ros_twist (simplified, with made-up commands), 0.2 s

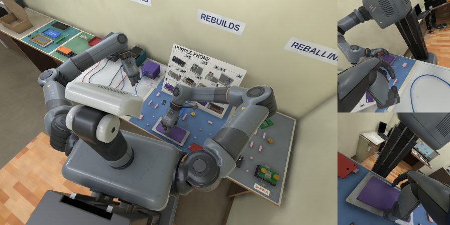R 349 -57 36, 0 -2 -100, -93 36 0, 43, tips 17 6 122, 27 88 125, 6 44 73, -13 40 65. L 517 224 140, -1 0 -100, 63 77 -1, 9, tips 17 -28 108, 26 -64 109, 6 -44 75, -13 -40 67. Base. Camera -35 -150 843, 50 14 -85, 29 -96 1

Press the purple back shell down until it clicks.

right_twist: {linear: {x: 0.000, y: 0.000, z: 0.000}, angular: {x: 0.00, y: 0.00, z: 0.00}}
right_gripper: {position: 0.042}
right_thumb: {thumb_x: -0.001, thumb_y: 0.015, thumb_z: -0.026}
right_index: {index_x: 0.001, index_y: -0.025, index_z: -0.039}
right_middle: {middle_x: 0.000, middle_y: 0.000, middle_z: 0.000}
right_ring: {ring_x: 0.000, ring_y: 0.000, ring_z: 0.000}
left_twist: {linear: {x: 0.000, y: 0.000, z: 0.000}, angular: {x: 0.00, y: 0.00, z: 0.00}}
left_gripper: {position: 0.009}
left_thumb: {thumb_x: 0.000, thumb_y: 0.000, thumb_z: 0.000}
left_index: {index_x: 0.000, index_y: 0.000, index_z: 0.000}
left_middle: {middle_x: 0.000, middle_y: 0.000, middle_z: 0.000}
left_ring: {ring_x: 0.000, ring_y: 0.000, ring_z: 0.000}
cmd_vel: {linear: {x: 0.000, y: 0.000}, angular: {z: 0.00}}
